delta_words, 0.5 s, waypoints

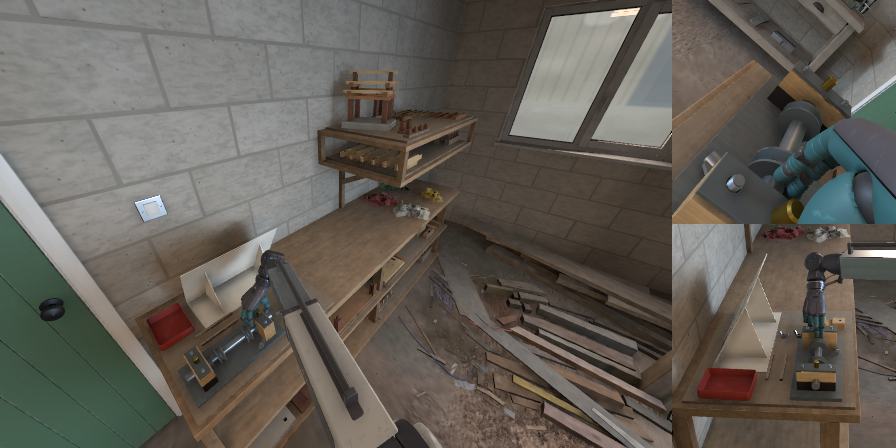R -296 784 590, 0 100 0, -66 0 -75, 52, tips 15 14 122, 24 82 123, 6 80 123, -9 31 78, -19 32 71. Base. Camera 1685, 0 53 85, 100 0 0

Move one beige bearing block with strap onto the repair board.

R right 1 down 4 close 10t500500499i500485499m500490500r500500500l500500500 B500500500
